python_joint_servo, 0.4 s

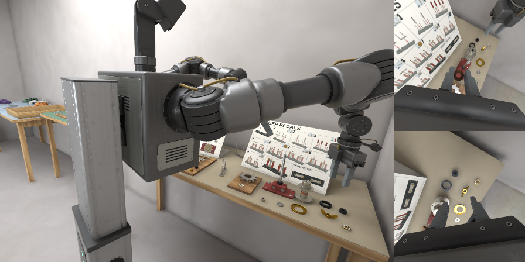R joints 112 41 -131 76 -68 22 -18, 588 -444 152, 0 0 -100, -61 -79 0, 51. L joints 110 -2 -105 86 -43 -1 -54, 574 -158 264, 32 -53 -79, -86 -52 -1, 24. Torso joints 774. Base. Camera -235 -571 488, 64 72 -27, 76 -65 5
right.servo_j([1.948, 0.712, -2.284, 1.332, -1.185, 0.378, -0.321])
right.gripper.move(0.051)
left.servo_j([1.921, -0.038, -1.828, 1.508, -0.758, -0.010, -0.950])
left.gripper.move(0.024)
torso.move(0.774)
base.move(0.000, 0.000, 0.000)

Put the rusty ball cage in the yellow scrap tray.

right.servo_j([1.948, 0.712, -2.283, 1.335, -1.184, 0.376, -0.318])
left.servo_j([1.963, 0.221, -1.860, 1.859, -0.854, -0.206, -0.683])
left.gripper.move(0.013)
